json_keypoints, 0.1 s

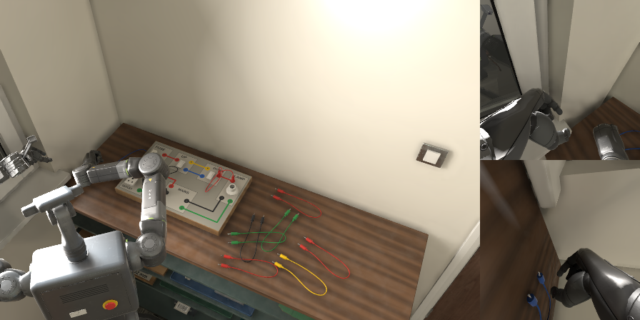R 659 -93 888, 42 -65 -63, 88 46 10, 12, tips 15 27 125, 15 65 125, 7 44 75, -10 40 66, -21 39 60. L 585 101 1068, 32 -56 -77, -87 -50 0, 18, tips 15 -24 124, 15 -70 125, 7 -44 74, -10 -40 66, -21 -39 60. Base. Camera -786 -246 2364, 64 -22 -74, -30 -95 2
{"right": {"points": [609.5, -14.9, 963.9, 645.2, -100.5, 886.1, 673.4, -85.7, 889.3], "thumb": [14.7, 27.4, 124.6], "index": [15.1, 65.1, 125.0], "middle": [6.6, 43.7, 74.8], "ring": [-10.1, 40.3, 66.4], "little": [-21.4, 39.0, 60.0]}, "left": {"points": [546.6, 167.4, 1160.0, 568.6, 91.2, 1068.0, 601.5, 110.2, 1067.9], "thumb": [15.1, -23.8, 124.2], "index": [15.1, -69.9, 125.4], "middle": [6.5, -43.8, 74.4], "ring": [-9.9, -40.1, 66.0], "little": [-21.3, -39.0, 59.8]}, "base": [0.0, 0.0, 0.000]}

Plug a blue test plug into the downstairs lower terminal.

{"right": {"points": [609.4, -15.5, 959.6, 645.5, -100.7, 881.5, 673.6, -85.8, 884.7], "thumb": [14.3, 27.7, 124.2], "index": [15.2, 65.8, 125.0], "middle": [6.6, 43.6, 74.8], "ring": [-10.2, 40.3, 66.6], "little": [-21.0, 39.4, 59.8]}, "left": {"points": [546.4, 166.7, 1160.3, 568.4, 90.6, 1068.2, 601.2, 109.6, 1068.2], "thumb": [14.9, -23.8, 124.2], "index": [14.8, -69.5, 125.5], "middle": [6.5, -43.4, 73.6], "ring": [-10.0, -40.6, 65.4], "little": [-21.0, -39.0, 59.9]}}
